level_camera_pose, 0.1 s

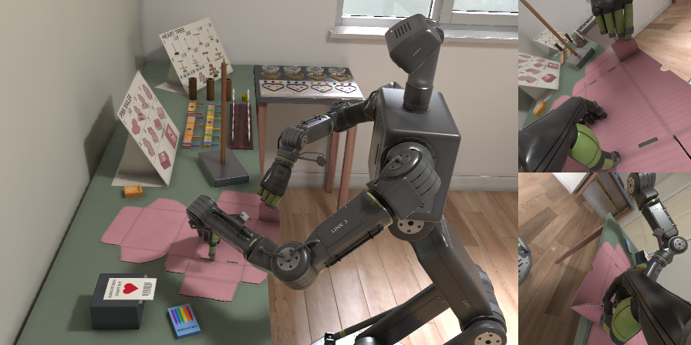R 73 915 1418, -27 96 5, -23 -1 -97, 0, tips 15 45 100, 19 55 107, 7 43 69, -9 40 61, -21 40 55. L -89 958 1266, 1 100 1, -4 1 -100, 66, tips 15 -10 125, 21 -88 126, 4 -95 125, -12 -91 122, -28 -92 108. Base. Camera 1755, 2 49 87, 100 -4 0
R518729604473596505477499403000t500500500i500500500m500500500r500500500l500500500 L478739566501600501496501400066t500500500i500500500m500500500r500500500l500500500 B500500500

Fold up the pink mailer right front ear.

R518731605473596506477499403000t502497506i500497501m500500505r500500505l500499504 L478741566501600500495500400076t500507500i500496500m500499500
